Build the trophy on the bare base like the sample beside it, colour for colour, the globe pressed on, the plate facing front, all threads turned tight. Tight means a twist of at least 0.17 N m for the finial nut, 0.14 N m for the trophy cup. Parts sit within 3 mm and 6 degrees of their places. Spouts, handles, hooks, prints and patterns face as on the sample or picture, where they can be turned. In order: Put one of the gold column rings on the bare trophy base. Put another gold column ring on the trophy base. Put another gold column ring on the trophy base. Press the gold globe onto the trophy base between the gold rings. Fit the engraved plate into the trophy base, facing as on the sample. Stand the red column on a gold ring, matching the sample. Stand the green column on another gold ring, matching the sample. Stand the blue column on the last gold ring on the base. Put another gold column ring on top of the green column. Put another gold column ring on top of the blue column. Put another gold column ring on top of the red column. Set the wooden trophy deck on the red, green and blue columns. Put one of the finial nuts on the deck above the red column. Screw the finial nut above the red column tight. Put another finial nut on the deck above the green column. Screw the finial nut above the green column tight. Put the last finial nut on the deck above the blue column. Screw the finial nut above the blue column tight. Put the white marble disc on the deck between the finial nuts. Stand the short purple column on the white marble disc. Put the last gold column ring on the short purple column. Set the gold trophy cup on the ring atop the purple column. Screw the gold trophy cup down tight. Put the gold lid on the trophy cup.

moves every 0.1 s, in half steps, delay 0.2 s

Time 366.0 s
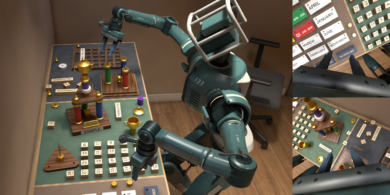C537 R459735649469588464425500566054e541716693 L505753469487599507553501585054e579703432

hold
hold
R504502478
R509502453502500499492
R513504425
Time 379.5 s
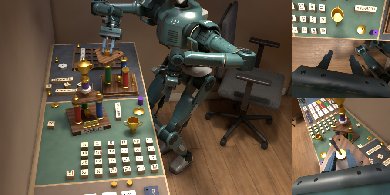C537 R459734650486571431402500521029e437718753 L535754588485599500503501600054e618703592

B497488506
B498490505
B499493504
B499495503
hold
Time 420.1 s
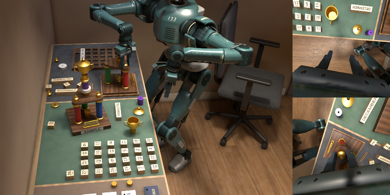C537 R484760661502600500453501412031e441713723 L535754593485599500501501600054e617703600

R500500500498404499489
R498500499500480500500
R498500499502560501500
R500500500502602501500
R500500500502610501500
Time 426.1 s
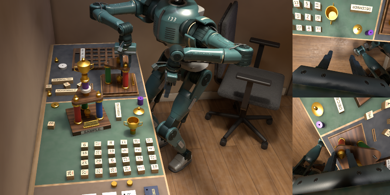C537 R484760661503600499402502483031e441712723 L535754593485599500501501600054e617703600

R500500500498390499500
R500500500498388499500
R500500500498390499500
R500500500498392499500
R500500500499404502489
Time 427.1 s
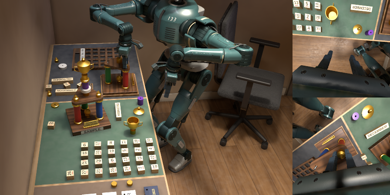C537 R484760661502600500460501408024e441714723 L535754593485599500501501600054e617703600

R500500500502610501500
R500500500502610501500e499486502
R500500500502610499500
R500500500502610499500
R500500500502604499500
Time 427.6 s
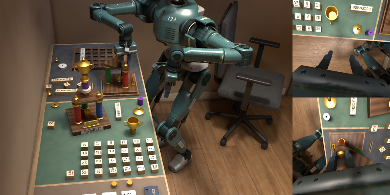C537 R484760661502600499401502484024e441711723 L535754593485599500501501600054e617703600

R502500501500564500500
R502500501500524500500
hold
hold
R502500501500456500510
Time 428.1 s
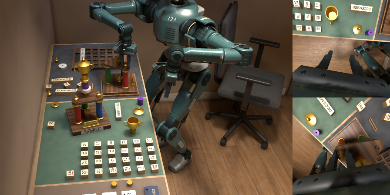C537 R484760661502600499406502533024e441711723 L535754593485599500501501600054e617703600

R502500501500410500507
R502500501498390499500
R498500499498390499500
R498500499498390499500
R500500500498390499500
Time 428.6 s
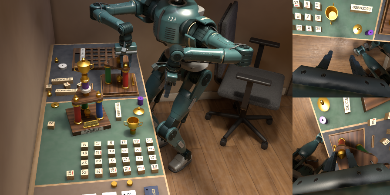C537 R484760661502600499407502463031e441712723 L535754593485599500501501600054e617703600

R502500501498390501500
R500500500498390501500
R500500500500390500500
R500500500500406500489
R500500500500480500500
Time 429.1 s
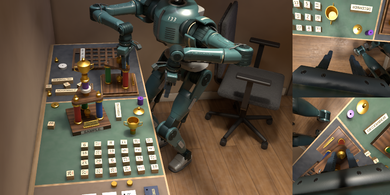C537 R484760661502600500482500402031e441714723 L535754593485599500501501600054e617703600

R500500500500562500500
R500500500500602500500
R500500500502608501500
R500500500502610499495
R500500500502612499500
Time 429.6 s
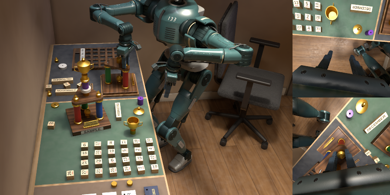C537 R484760661502600499443501418024e441713723 L535754593485599500501501600054e617703600

R500500500502612499500e499488502
R499500502502610499500
R499500502502610499500
R499500502502596499510
R502500501502520499507
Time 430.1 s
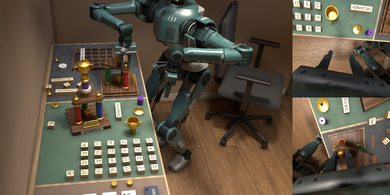C537 R484760661502600499400502506024e441711723 L535754593485599500501501600054e617703600

R502500501500440500500
R502500501498398499500
R502500501498390499500
R500500500498390499500
R500500500498390499500
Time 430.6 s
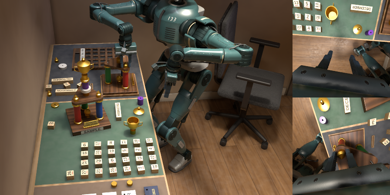C537 R484760661502600499407502464031e441712723 L535754593485599500501501600054e617703600

R500500500498392501500
R500500500498390501500
R500500500498388499500
R498500499500404500489
R498500499500478500500
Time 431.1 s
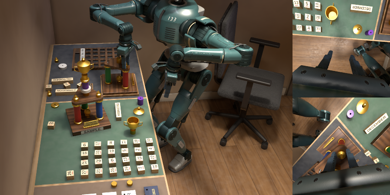C537 R484760661503600499481500402031e441714723 L535754593485599500501501600054e617703600

R500500500500560500500
R500500500502602501500
R500500500502610501500
R500500500502612501495
R500500500502612499500
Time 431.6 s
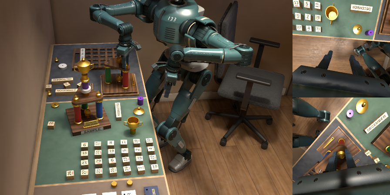C537 R484760661502600499443501418024e441714723 L535754593485599500501501600054e617703600

R500500500502610499500e499488502
R500500500502610499500
R500500500502610501500
R500500500502602501510
R500500500500500500507
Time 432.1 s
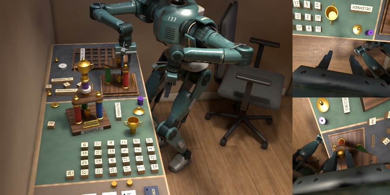C537 R484760661502600499400502504024e441711723 L535754593485599500501501600054e617703600

hold
hold
hold
hold
R500500500500502500482
R500500500500512500500
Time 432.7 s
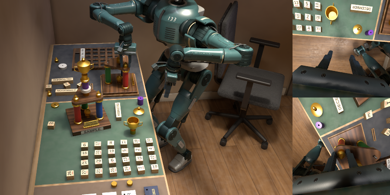C537 R484760661502600499400502504031e441712723 L535754593485599500501501600054e617703600

R500500500500520500500
R500500500500514500500
hold
hold
R500500500500514500500
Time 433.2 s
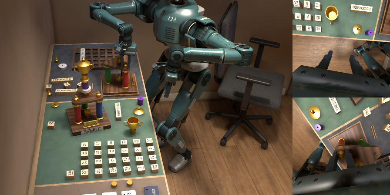C537 R484760661502600499401502513024e441711723 L535754593485599500501501600054e617703600

R500500500500524500500
R500500500501520498500
hold
hold
R500500500500504500513
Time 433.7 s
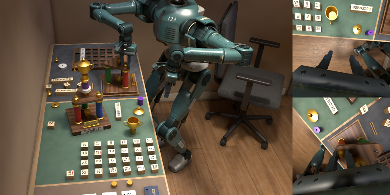C537 R484760661502600499403502523024e441711723 L535754593485599500501501600054e617703600

hold
hold
hold
R500496500
R500478500
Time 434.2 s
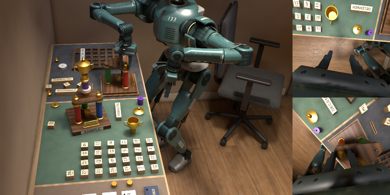C537 R484760661502600499403502525037e441711723 L535754593485599500501501600054e617703600

R498460499
R489452495498502501500
R476458489495508503505
R454478481490516505500
R435500473486524506500
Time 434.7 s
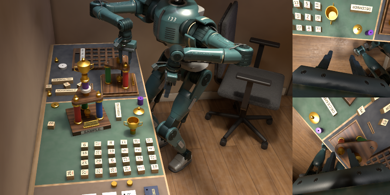C537 R482752660501600498403502526037e441707724 L535754593485599500501501600054e617703600

R420514467483528508500
R412518467481530509500
R407520469480532511500
R405522477482530513500
R399524484482532513500
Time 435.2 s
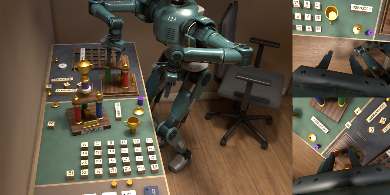C537 R460754652491598483414501551042e438709730 L535754593485599500501501600054e617703600

R397524489484532514500
R395526497485532515500
R392528500485532516500
R393530505485532516500
R392532507487532517500
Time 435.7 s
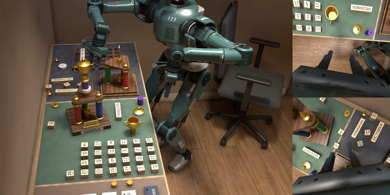C537 R435760649474593475430500572042e436713737 L535754593485599500501501600054e617703600

R393532503486532519500e498512506
R396536501488532520500
R401538497491530518500
R406542494491532518500
R413544490492530521500
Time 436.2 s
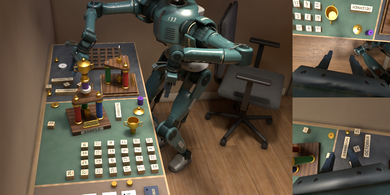C537 R406769650452585476455500589042e436718737 L535754593485599499501501600054e617703600

R420544488495528519500
R429542488495526517500
R437540488496524515500
R457536492497516512500
R474532495498510508500
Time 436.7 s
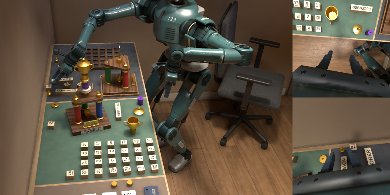C537 R383782648433573488482500598042e441726724 L535754593485599499501501600054e617703600

R488522497499506504500
R495512496
hold
hold
hold
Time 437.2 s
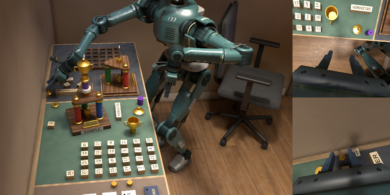C537 R379787647430571491487500599042e445730719 L535754593485599499501501600054e617703600

hold
R499518496
R500536494
R500550494
R499548498
R501540498
